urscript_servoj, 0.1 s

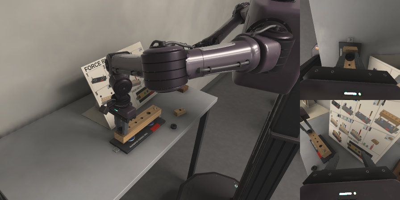R joints 52 75 -95 133 3 -30 -113, 439 -119 158, 67 47 -58, 57 -82 0, 70. L joints 90 49 -111 93 -69 -2 26, 489 265 89, 0 0 -100, 95 -31 0, 28. Torso joints 783. Base. Camera 165 864 684, 28 -78 -55, -93 -37 5
servoj([0.9033, 1.3165, -1.6530, 2.3252, 0.0536, -0.5208, -1.9806]) # right
rq_move(92) # right
servoj([1.5695, 0.8493, -1.9324, 1.6255, -1.2075, -0.0262, 0.4545]) # left
rq_move(191) # left
set_torso([0.783])
set_base([0.000, 0.000, 0.0000])

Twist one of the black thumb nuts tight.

servoj([0.9016, 1.3170, -1.6542, 2.3250, 0.0567, -0.5197, -1.9832]) # right
servoj([1.6187, 0.8320, -2.0055, 1.6339, -1.1717, 0.0056, 0.0077]) # left
rq_move(255) # left
